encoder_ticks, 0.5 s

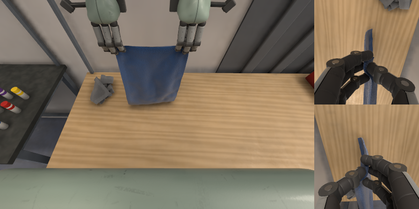R joints 146 16 -122 98 -70 50 -15, 497 -87 1182, 0 0 -100, -100 -1 0, 2, tips 0 -10 144, 23 0 145, 0 10 148, -23 -2 145. L joints 146 21 -123 100 -73 49 -20, 494 131 1181, -1 0 -100, 100 0 -1, 2, tips 0 9 143, 23 1 144, 0 -11 147, -23 0 145. Torso joints 713. Base. Head 0 57. Camera 125 0 1426, 54 0 -84, 0 -100 0
3707,2231,661,3163,1253,2619,1883,2,0,-10,144,23,0,145,0,10,148,-23,-2,145,3713,2290,646,3188,1214,2607,1824,2,0,9,143,23,1,144,0,-11,147,-23,0,145,713,0,0,2048,2048,2700

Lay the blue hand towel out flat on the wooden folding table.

3704,2233,663,3165,1254,2615,1885,0,0,-2,140,23,0,144,0,0,144,-23,-3,144,3710,2293,647,3193,1216,2602,1827,0,0,2,140,23,1,144,0,-3,144,-23,1,144,765,0,0,2048,2048,2700
